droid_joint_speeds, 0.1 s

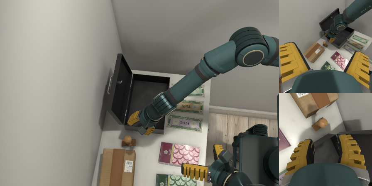R joints -17 63 -4 78 138 -16 -28, 719 27 149, 49 19 -85, 86 -28 43, 49. L joints 10 -2 -2 131 81 30 32, 502 193 432, 70 -55 -45, -70 -62 -35, 87. Torso joints 155. Camera 577 429 1365, 12 -40 -91, -99 -15 -7

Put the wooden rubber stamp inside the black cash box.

[0.03, 0.34, 0.16, -0.53, -0.01, -0.40, -0.18, 0.45, 0.00, 0.00, 0.00, 0.00, 0.00, 0.00, 0.00, 0.00, 0.000]
